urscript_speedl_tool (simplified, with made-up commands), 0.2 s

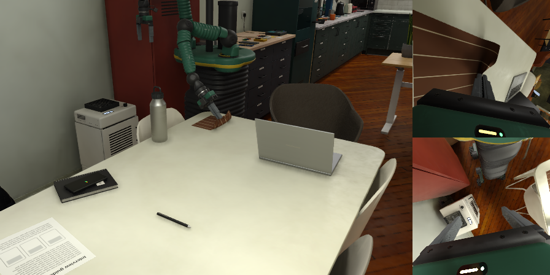R -382 341 2364, 0 100 0, 71 0 -71, 110. L 75 695 1909, 57 73 -38, 61 -68 -40, 2. Base. Camera 739, 0 39 92, 100 0 0

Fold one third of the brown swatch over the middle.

right: speedl(in_tool([0.000, -0.002, 0.000, 0.00, 0.00, 0.00]), a=5)
right: rq_move(0)
left: speedl(in_tool([0.005, -0.084, -0.050, -0.49, 0.00, 0.01]), a=5)
left: rq_move(251)
set_base([0.000, 0.000, 0.00])
